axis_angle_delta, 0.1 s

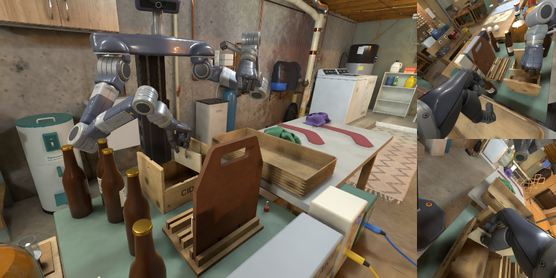R 375 -62 142, 2 7 -100, -21 98 7, 1, tips 15 37 124, 24 52 125, 7 53 125, -10 43 55, -22 42 51. L 429 153 331, -10 -14 -98, -82 57 1, 26, tips 16 -19 107, 16 -76 108, 6 -43 74, -10 -41 66, -22 -39 59. Base. Camera 1034 -359 463, -78 51 -36, 53 85 3

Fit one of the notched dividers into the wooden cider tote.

right position: 0.2 0.0 -0.4; rotation: 0.11 0.94 0.32 1.6; gripper: 0.0; thumb: 0.2 1.9 -0.7; index: -0.4 -1.0 -0.4; middle: -0.1 -0.9 -0.4; ring: 0.0 0.0 0.0; little: 0.0 0.0 0.0
left position: 0.0 0.0 0.0; gripper: 2.6; index: 0.0 0.0 0.0; middle: 0.0 0.0 0.0; ring: 0.0 0.0 0.0; little: 0.0 0.0 0.0
base: 0.0 0.0 0.0
